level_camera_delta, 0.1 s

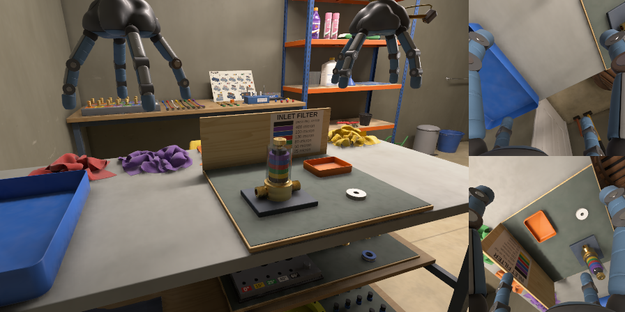R 355 45 729, 0 100 0, -85 0 -53, 195, tips 0 -110 179, 109 0 179, 0 109 179, -109 0 179. L -201 57 543, 0 100 0, 85 0 53, 195, tips 0 110 179, 110 0 179, 0 -110 179, -110 0 179. Camera 331, -1 33 95, 100 2 0

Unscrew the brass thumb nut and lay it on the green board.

L500500500i499500500m500501500r501500500
